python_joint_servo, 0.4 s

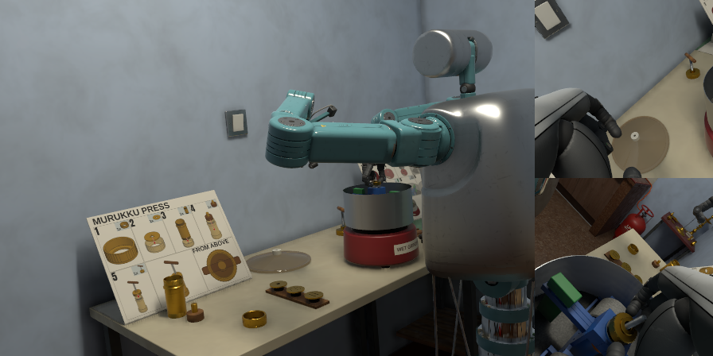R joints 106 37 -95 107 115 -55 -33, 427 -50 230, 0 0 -100, -10 99 0, 21, tips 17 22 106, 17 72 107, 7 44 74. L joints 114 71 -85 125 91 -67 48, 450 217 327, -7 -25 -97, -97 25 0, 25, tips 16 -19 106, 16 -75 108, 6 -43 74. Torso joints 284. Base. Camera -634 1283 528, 76 -64 -14, -65 -75 -10
right.servo_j([1.849, 0.651, -1.667, 1.863, 2.008, -0.966, -0.582])
right.gripper.move(0.021)
right.move_thumb(0.017, 0.022, 0.106)
right.move_index(0.017, 0.072, 0.107)
right.move_middle(0.007, 0.044, 0.074)
left.servo_j([1.989, 1.233, -1.480, 2.179, 1.581, -1.163, 0.839])
left.gripper.move(0.025)
left.move_thumb(0.016, -0.019, 0.106)
left.move_index(0.016, -0.075, 0.108)
left.move_middle(0.006, -0.043, 0.074)
torso.move(0.284)
base.move(0.000, 0.000, 0.000)

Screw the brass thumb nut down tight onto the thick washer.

right.servo_j([1.741, 0.356, -1.534, 1.431, 2.230, -1.579, -1.503])
right.gripper.move(0.015)
right.move_thumb(0.018, 0.027, 0.106)
right.move_index(0.018, 0.067, 0.107)
right.move_middle(0.007, 0.044, 0.073)
left.servo_j([1.989, 1.234, -1.480, 2.179, 1.582, -1.163, 0.838])
